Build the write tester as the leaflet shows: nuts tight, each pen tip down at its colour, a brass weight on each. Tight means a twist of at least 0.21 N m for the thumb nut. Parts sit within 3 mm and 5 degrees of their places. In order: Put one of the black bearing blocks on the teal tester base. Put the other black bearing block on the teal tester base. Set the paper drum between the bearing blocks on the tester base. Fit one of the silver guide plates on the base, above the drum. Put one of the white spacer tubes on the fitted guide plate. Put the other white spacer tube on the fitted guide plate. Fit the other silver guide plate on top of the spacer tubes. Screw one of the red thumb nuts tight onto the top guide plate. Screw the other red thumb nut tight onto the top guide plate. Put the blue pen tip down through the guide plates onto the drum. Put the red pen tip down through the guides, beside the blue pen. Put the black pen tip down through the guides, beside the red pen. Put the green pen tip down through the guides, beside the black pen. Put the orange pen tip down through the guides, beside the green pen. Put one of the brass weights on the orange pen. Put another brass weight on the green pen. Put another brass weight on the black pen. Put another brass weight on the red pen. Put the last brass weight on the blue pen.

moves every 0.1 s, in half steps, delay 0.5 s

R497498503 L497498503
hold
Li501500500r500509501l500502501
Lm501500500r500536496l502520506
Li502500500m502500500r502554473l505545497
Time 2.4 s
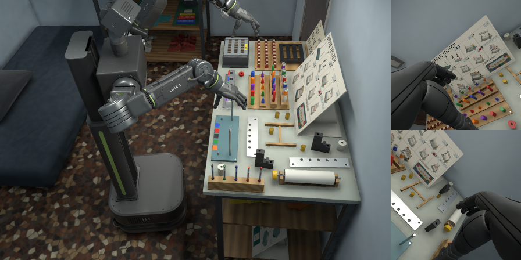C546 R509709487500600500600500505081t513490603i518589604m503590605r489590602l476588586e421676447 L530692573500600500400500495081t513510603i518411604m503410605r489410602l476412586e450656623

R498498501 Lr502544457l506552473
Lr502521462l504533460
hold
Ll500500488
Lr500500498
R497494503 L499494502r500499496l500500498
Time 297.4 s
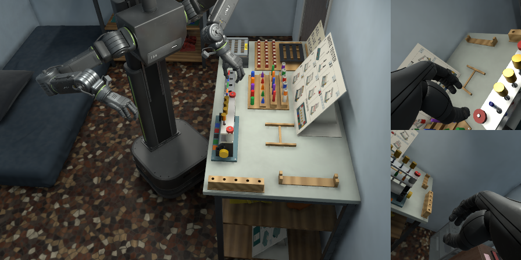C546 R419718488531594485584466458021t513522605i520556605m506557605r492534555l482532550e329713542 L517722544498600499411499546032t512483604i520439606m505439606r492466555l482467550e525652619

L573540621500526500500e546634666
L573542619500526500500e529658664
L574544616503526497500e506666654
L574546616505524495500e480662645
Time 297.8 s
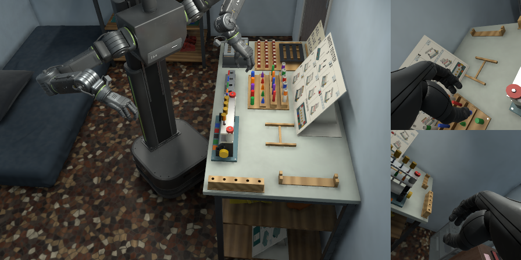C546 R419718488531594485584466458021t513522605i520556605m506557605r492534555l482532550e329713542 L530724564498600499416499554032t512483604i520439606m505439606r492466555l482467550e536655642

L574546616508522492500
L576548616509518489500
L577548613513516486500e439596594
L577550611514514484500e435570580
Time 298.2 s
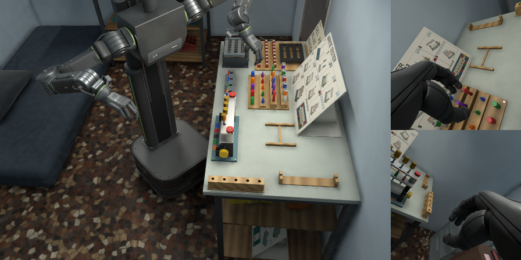C546 R419718488531594485584466458021t513522605i519556605m506557605r492534555l482532550e329713542 L542731583497600499425498566032t512483604i520439606m505439606r492466555l482467550e544674669

L579550611517510481500e436550570
L580550608517506479500
L581550604517504479500
L581550596515502479500
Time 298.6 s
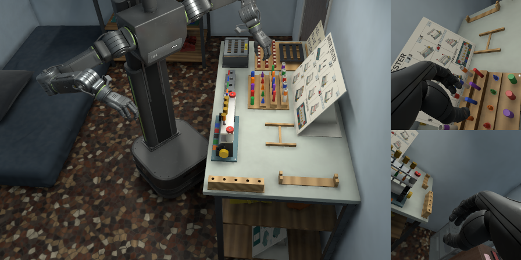C546 R419718488530594485584466458021t513522605i520556605m506557605r492534555l482532550e329713542 L554738601501600503433499575032t512483604i520439606m505439606r492466555l482467550e539699691

L579548588515500479500
L578548580514500482500e472518520
L581548575512500484500
L589550573510500485500
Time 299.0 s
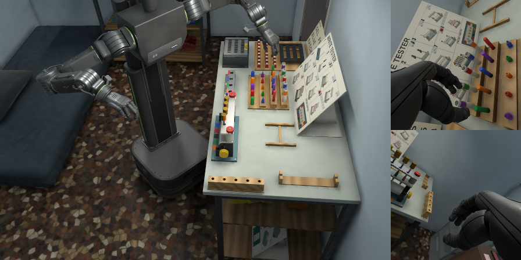C546 R419718488530594485584466458021t513522605i520556605m506557605r492534555l482532550e329713542 L568747619512599511438499578032t512483604i520439606m505439606r492466555l482467550e529709704

L599554566509500487500
L611556554
L617556534504500493500
L621550508
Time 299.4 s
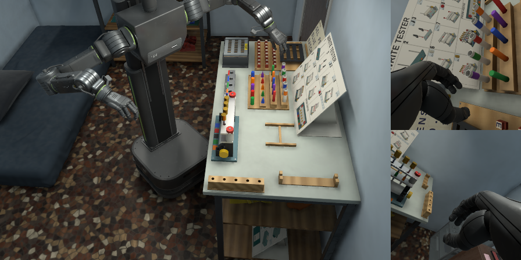C546 R419718488530594485584466458021t513522605i520556605m506557605r492534555l482532550e329713542 L582755633522596518438499579032t512483604i520439606m505439606r492466555l482467550e522713709

L616542482
L603532461
L588524451
Re502500499 L574516446e562480404
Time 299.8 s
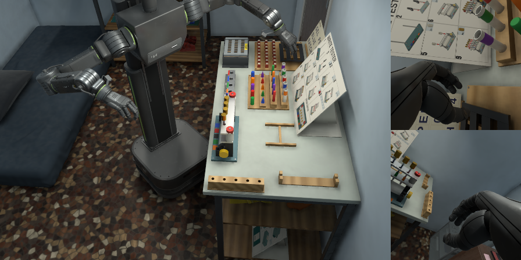C546 R419717488530594484584466458021t513522605i520556605m506557605r492534555l482532550e329713542 L598764644528593523438499579032t512483604i520439606m505439606r492466555l482467550e523712708

L564510447e550494409
L558510448e538506415
L555508451
L555506458
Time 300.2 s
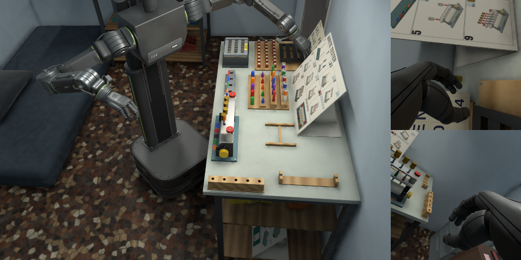C546 R419718488530594484584466458021t513522605i520556605m506557605r492534555l482532550e329713542 L617771641529593523438499579032t512483604i520439606m505439606r492466555l482467550e535705696

L555504466
L554502477
L542502486
hold
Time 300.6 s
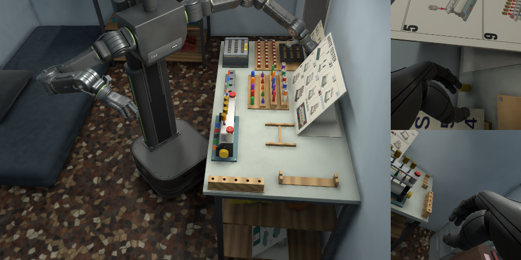C546 R419718488530594484584466458021t513522605i520556605m506557605r492534555l482532550e329713542 L628774634529593524438499579032t512483604i520439606m505439606r492466555l482467550e544702682

hold
hold
hold
hold
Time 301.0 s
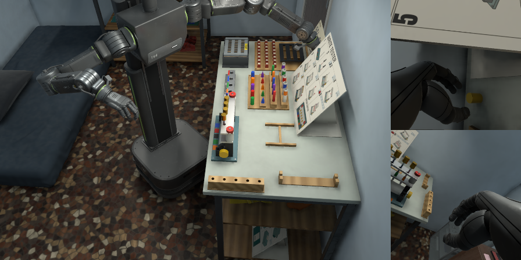C546 R419718488530594484584466458021t513522605i520556605m506557605r492534555l482532550e329713542 L637775629529593523438500579032t512483604i520439606m505439606r492466555l482467550e549705669

hold
hold
hold
L496496499
hold
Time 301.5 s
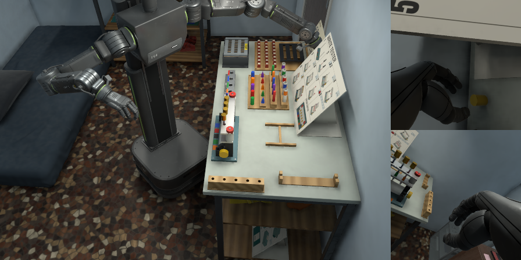C546 R419718488530594484584466458021t513522605i520556605m506557605r492534555l482532550e329713542 L639775628530593523438500579032t512483604i520439606m505439606r492466555l482467550e549707664

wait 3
L499522504
L502544506
L502556508
L500554506t501497500i500504500m500504500
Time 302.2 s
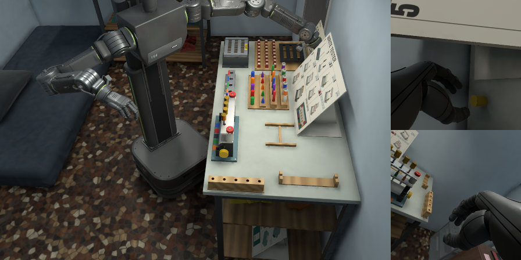C546 R419718488530594484584466458021t513522605i520556605m506557605r492534555l482532550e329713542 L639775628530593523438500579032t512483604i520439606m505439606r492466555l482467550e549707664

L499538504t501491500i500510500m500509500
L499522502t500488500i500513500m500513500
L498508501t500489500i500507499m500506499
Lt500501500i499504499m500504499
Lt501497498i499504498
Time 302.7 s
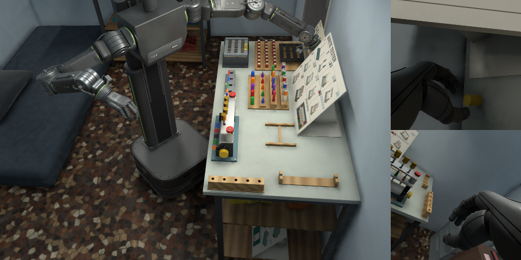C546 R419718488530594484584466458021t513522605i520556605m506557605r492534555l482532550e329713542 L639780628530593523438500579032t512483604i520439606m505439606r492466555l482467550e549711662

Lt502495498m500503499r500500498l500500498
Lm500501499
Lt501493498i499504499m500502499r500500497
Ll501500498
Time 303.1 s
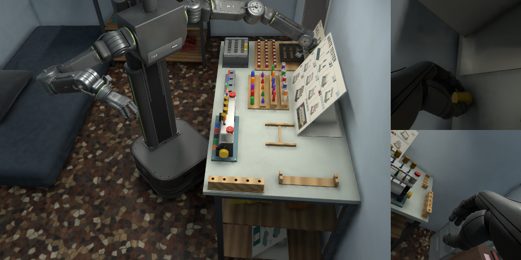C546 R419718488530594484584466458021t513522605i520556605m506557605r492534555l482532550e329713542 L640785629530593523438500579015t512476605i521448606m505449606r492466555l482467550e549715660

Lr500500498
L498486501
L496466501t501494499r500499498l500499498
L488448503
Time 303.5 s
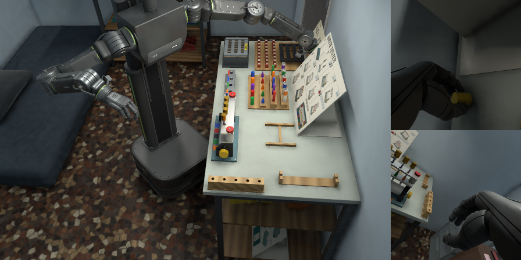C546 R419718488530594484584466458021t513522605i520556605m506557605r492534555l482532550e329713542 L640785628530593523438500579015t512476604i520449605m505449605r492466554l482467549e549715660

L475440507
L464440512e491440565
L455446519t502492498i499505499r499499499
L451452524t502491498i499506499m500503499l500500499
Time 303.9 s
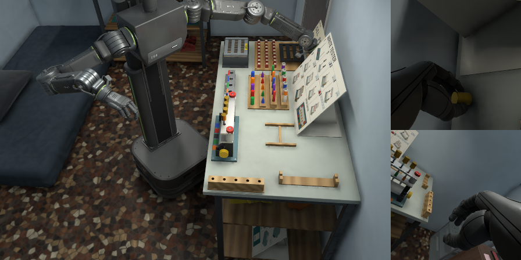C546 R419718488530594484584466458021t513522605i520556605m506557605r492534555l482532550e329713542 L640785628530593523438500579014t512476604i520449605m506449605r492466551l483467547e549714660

L450458530
L451460534r500499499l500499499
L453460540t501492498
L451456541r500499499
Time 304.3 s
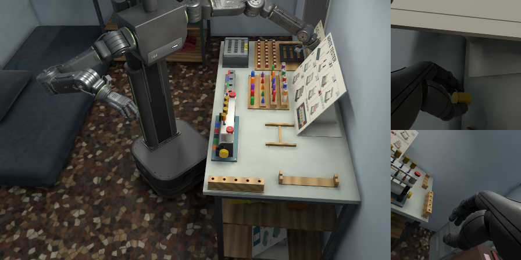C546 R419718488530594484584466458021t513522605i520556605m506557605r492534555l482532550e329713542 L637776629530592523438500579014t512476604i520449605m506449605r492466550l482466545e549707668

L445448542
L438440532
L430430515
L426426487
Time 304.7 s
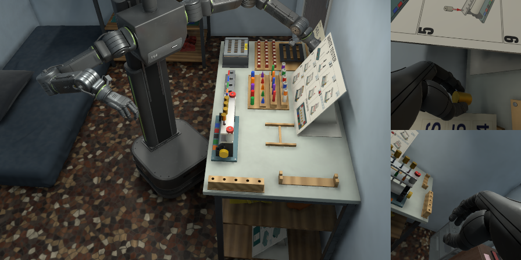C546 R419718488530594485584466458021t513522605i520556605m506557605r492534555l482532550e329713542 L629769634530593523438500579014t513475604i520449606m506449605r491465549l482466544e545702680

L427428460
L430432436
L432436419
L432438407501500502500
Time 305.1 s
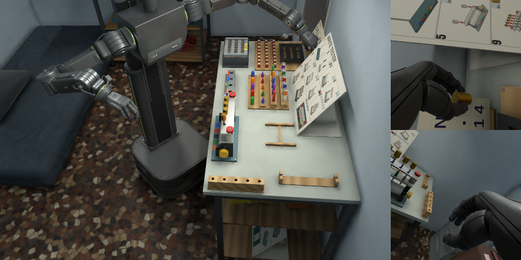C546 R419718488530594485584466458021t513522605i520556605m506557605r492534555l482532550e329713542 L621762640530593523438500579014t513475604i520449606m506449605r491464548l482465544e538703693

L430440397
L430444391
L429446387500498500500
L427448386
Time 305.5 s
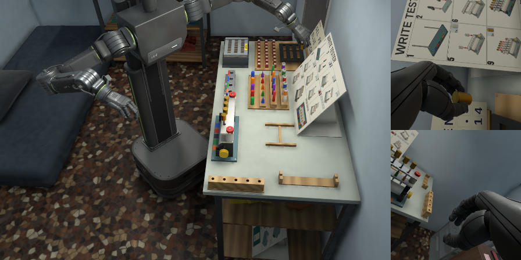C546 R419717488530594484584466458021t513522605i520556605m506557605r492534555l482532550e329713542 L609750635530593523438501579014t513475604i520449606m506449605r491464548l482465544e533704699

L427450386500496500500e541460418
L425450386498494501500e540454412
L425452388500492500500e537448401
L421454387500490500500e531440394
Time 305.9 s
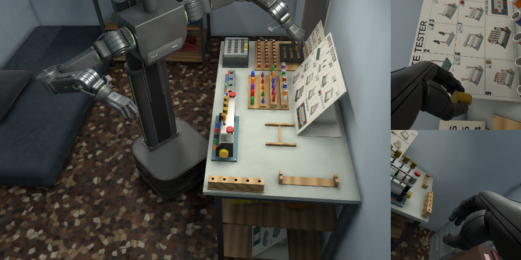C546 R419718488530594484584466458021t513522605i520556605m506557605r492534555l482532550e329713542 L598741619529593523438500578014t513475604i520449606m506449605r491464548l482465544e537701694

L419454388500488500500e522428384
L417456388498488501500e507408378
L416456393498486501500e490392374
L415458395500484500500e472384371
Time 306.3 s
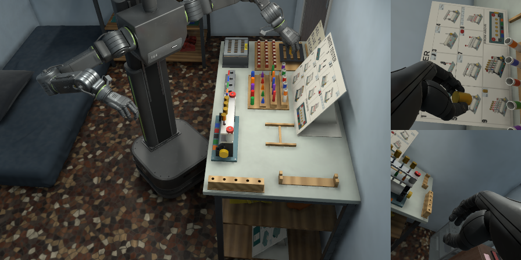C546 R419718488530594484584466458021t513522605i520556605m506557605r492534555l482532550e329713542 L587733600529593524436500577014t513475604i520449606m506449605r491464548l482465544e544696682

L411458398500482500500e457388367
L408462399500482500500e442398365
L402464401500482500500e430408368
L397468404500484500500e418420371
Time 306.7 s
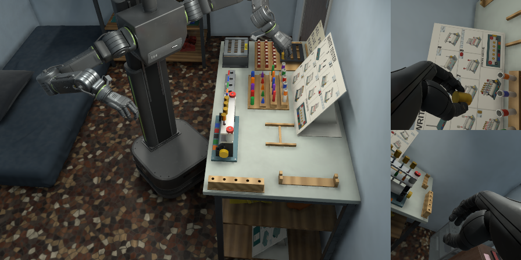C546 R419718488530594484584466458021t513522605i520556605m506557605r492534555l482532550e329713542 L574725581527593526432500573014t513475604i520449606m506449605r491464548l482465544e548684663

L392472410500484500500t500492498i499507498m499502500l500500499e410432378
L387478415498486501500e402444386
L383484423498486501500e396454394
L377494432498488501500e394466403
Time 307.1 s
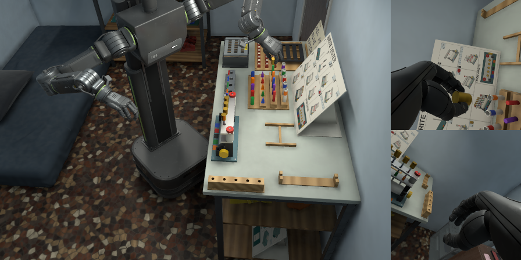C546 R419718488530594484584466458021t513522605i520556605m506557605r492534555l482532550e329713542 L559719564525593528425500566014t513475604i520449606m506449605r491464548l482465544e542666642

L372506442498490501500e396476411
L376524456500492500500e399484420
L384546472500492500500e417500432
L411558487e445514445
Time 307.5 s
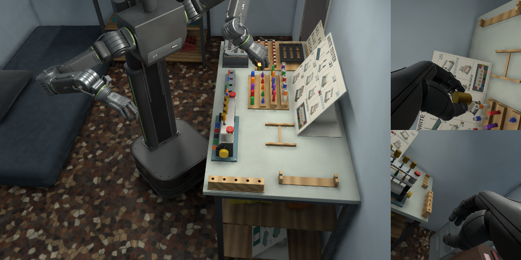C546 R419718488530594485584466458021t513522605i520556605m506557605r492534555l482532550e329713542 L542714548522593531419499559014t512475604i521449606m505449606r491464548l482465543e528654622

L443562497e479526460
L473548501498498501500e499526473
hold
L497512505
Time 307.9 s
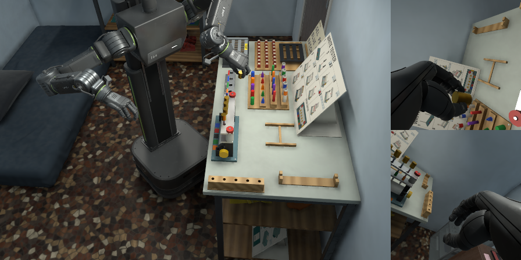C546 R418718488530594485584466458021t513522605i520556605m506557605r492534555l482532550e329713542 L521715538520593532415500553014t512475604i521449606m505449606r491464548l482465543e511649607

hold
hold
hold
hold
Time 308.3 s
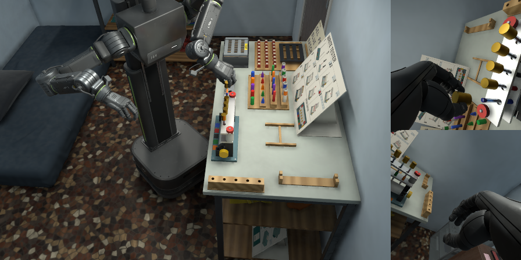C546 R418718488530594485584466458021t513522605i520556605m506557605r492534555l482532550e329713542 L509724536519593532414500551014t512475604i521449606m505449606r491464548l482465543e505651599

hold
L503498503
L504498505
hold
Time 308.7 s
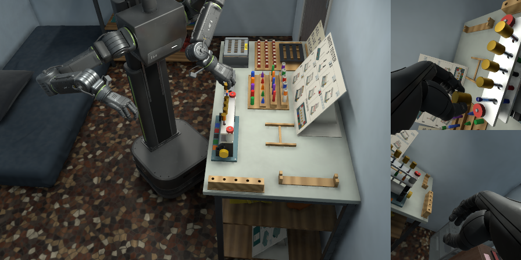C546 R418718488530594485584466458021t513522605i520556605m506557605r492534555l482532550e329713542 L509726536519593532414500551014t512475604i521449606m505449606r491464548l482465543e505652599

Lt503492498i498507497
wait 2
L501506504496500499500
L499512504491500498500
L500516506489500497500
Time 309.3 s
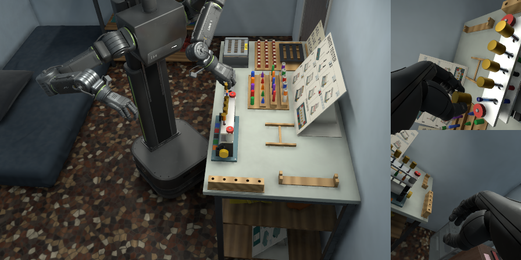C546 R419718488530594485584466458021t513522605i520556605m506557605r492534555l482532550e329713542 L509726536519593532414500551014t512475604i521449606m505449606r491464548l482465543e505652599

L500518506487500497500
L500520506487500497500
L500522506489500499500t500492498
L499522504
